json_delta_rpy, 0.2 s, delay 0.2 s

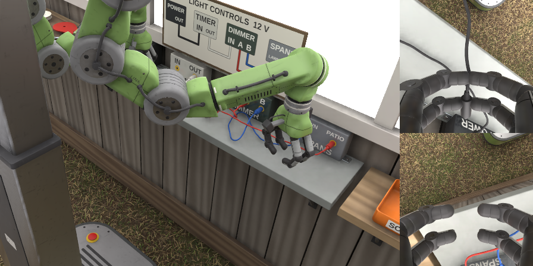R 351 -456 89, 0 0 -100, 30 95 0, 26, tips 18 -21 131, 18 21 131, -18 21 131, -18 -21 131. L 420 146 66, 7 5 -100, -57 82 0, 0, tips 18 7 129, 18 -3 129, -18 -12 129, -18 12 129. Base. Camera -416 -766 760, 63 48 -61, 64 -76 7

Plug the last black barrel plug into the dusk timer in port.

{"right": {"position": {"x": 0.1, "y": -0.3, "z": -0.2}}, "left": {"position": {"x": 9.0, "y": -22.7, "z": -6.7}, "rotation": {"roll": 0.3, "pitch": -0.3, "yaw": -12.7}}}
